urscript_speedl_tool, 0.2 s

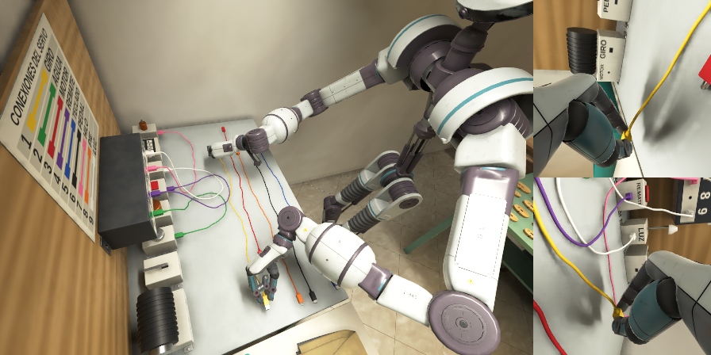R -124 813 818, -39 64 66, -88 -5 -48, 2, tips 21 42 153, 24 73 155, 9 54 82. L 114 815 198, 21 65 -73, 95 5 32, 2, tips 21 -41 153, 24 -73 156, 9 -54 83. Base. Camera 869, 11 76 64, 99 -14 0

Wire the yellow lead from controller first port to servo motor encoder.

speedl(in_tool([-0.048, 0.045, -0.183, -0.41, 0.06, -0.35]), a=5) # right
rq_move(255) # right
set_thumb([0.000, 0.000, 0.000]) # right
set_index([0.000, 0.000, 0.000]) # right
set_middle([0.000, 0.006, -0.002]) # right
speedl(in_tool([-0.050, -0.020, -0.112, 0.44, 0.04, 0.37]), a=5) # left
rq_move(255) # left
set_thumb([0.000, 0.000, 0.000]) # left
set_index([0.000, 0.000, 0.000]) # left
set_middle([0.000, -0.006, -0.003]) # left
set_base([0.000, 0.000, 0.00])
